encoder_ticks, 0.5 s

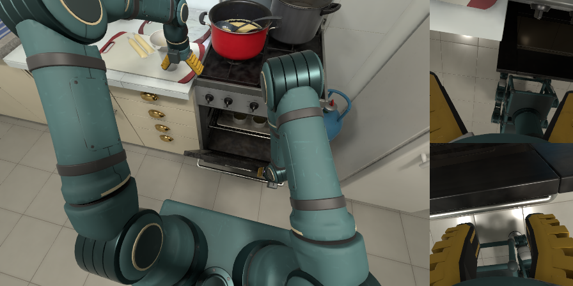R joints -31 72 -34 131 -14 -31 32, 413 -136 709, 29 0 -96, 0 -100 0, 47. L joints 3 35 -2 86 -22 59 7, 606 264 1009, 0 0 -100, 0 -100 0, 87. Torso joints 96. Camera 75 16 1476, 49 12 -86, 24 -97 0
1698,2871,1667,3544,1886,1696,2412,47,2081,2447,2026,3026,1796,2722,2127,87,96

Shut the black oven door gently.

1637,3162,1729,3430,2125,1476,2418,45,2079,2447,2025,3025,1797,2725,2127,87,94
